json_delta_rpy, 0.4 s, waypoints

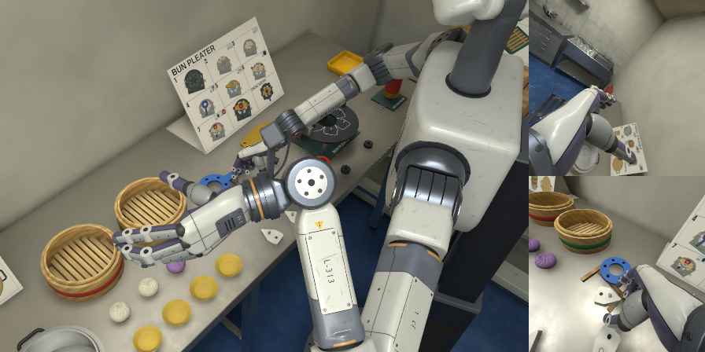R 517 -129 59, -8 43 -90, 100 -2 -10, 38, tips 15 10 124, 16 83 126, 6 44 74, -10 41 65, -21 39 59. L 438 474 666, 97 -4 -22, -3 -100 4, 96, tips 15 12 123, 21 -106 124, 4 -106 125, -13 -107 122, -28 -104 102. Base. Camera 158 839 1220, 20 -64 -74, -94 -35 4

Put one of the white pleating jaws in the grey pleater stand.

{"right": {"position": {"x": -0.2, "y": 0.0, "z": -10.0}, "grip": 0.39, "thumb": {"thumb_x": 0.1, "thumb_y": 0.1, "thumb_z": 0.0}, "index": {"index_x": 0.1, "index_y": -0.7, "index_z": 0.2}, "middle": {"middle_x": 0.0, "middle_y": 0.0, "middle_z": -0.6}, "ring": {"ring_x": 0.0, "ring_y": -0.3, "ring_z": 0.4}, "little": {"little_x": 0.3, "little_y": 0.1, "little_z": 0.1}}, "left": {"position": {"x": -0.2, "y": 0.0, "z": 0.1}}, "base": {"forward": -0.1, "left": -0.1, "turn_left": 0.0}}
